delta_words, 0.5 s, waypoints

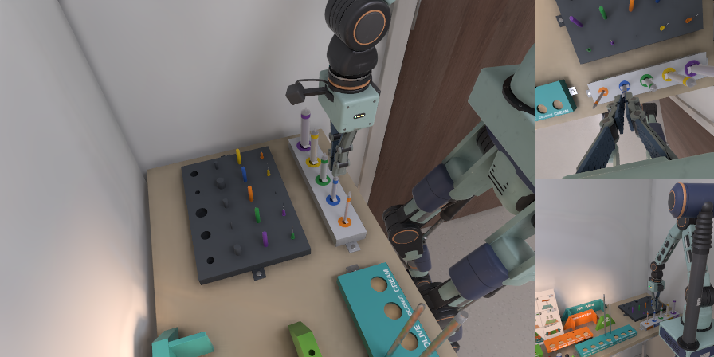R 104 492 468, 0 100 0, -27 0 96, 5. Base. Camera 608, -5 75 66, 100 6 0

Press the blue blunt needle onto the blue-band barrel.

R down 7 tipaway 0 close 5
